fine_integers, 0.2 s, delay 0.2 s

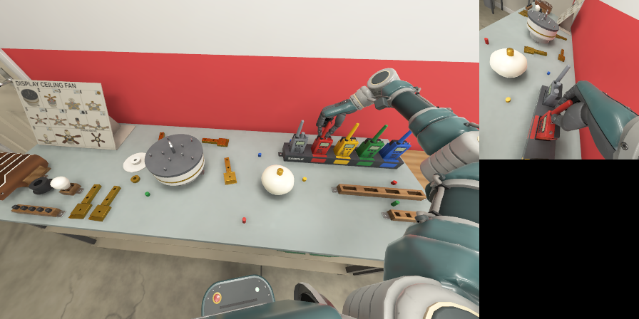R 561 -429 955, -14 7 -99, 49 87 0, 2, tips 15 34 125, 16 59 126, 7 43 74, -10 40 66, -21 39 60. Base. Head -9 50. Camera 130 -18 1381, 63 -10 -77, -16 -99 0
56053,-42900,95487,-7661,-28911,-521,196,1476,3426,12510,1554,5917,12613,658,4328,7433,-993,4000,6583,-2145,3870,5956,0,0,0,-1606,8741

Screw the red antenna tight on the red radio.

55943,-43112,95278,-15525,-25791,-1169,0,1750,5044,11829,1854,4317,12013,660,4340,6962,-992,4003,6104,-2041,4025,5484,-3,-21,-2,-1600,8742
